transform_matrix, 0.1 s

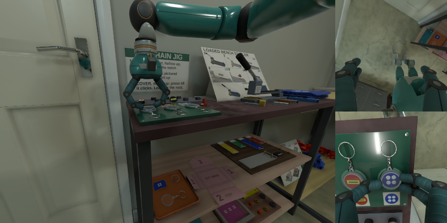R 441 -268 19, 1 0 -100, 40 91 0, 31, tips 0 -26 130, 12 23 131, -12 22 131. L 373 231 271, 0 0 -100, 0 -100 0, 126, tips 0 75 145, 12 -74 147, -12 -74 147. Base. Head -46 15. Camera 163 -67 96, 67 -69 -25, -72 -70 0
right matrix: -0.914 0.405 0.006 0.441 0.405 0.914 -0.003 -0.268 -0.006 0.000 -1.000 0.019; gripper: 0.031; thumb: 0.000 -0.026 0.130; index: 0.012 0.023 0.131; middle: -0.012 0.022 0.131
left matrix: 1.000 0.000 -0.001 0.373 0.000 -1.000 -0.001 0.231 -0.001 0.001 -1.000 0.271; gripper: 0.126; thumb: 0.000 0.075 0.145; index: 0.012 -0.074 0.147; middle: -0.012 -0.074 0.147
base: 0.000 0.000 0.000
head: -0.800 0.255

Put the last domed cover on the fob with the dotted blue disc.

right matrix: -0.914 0.405 0.006 0.441 0.405 0.914 -0.003 -0.268 -0.007 0.000 -1.000 0.019; gripper: 0.028; thumb: 0.000 -0.025 0.130; index: 0.012 0.022 0.131; middle: -0.012 0.021 0.131
head: -0.797 0.255
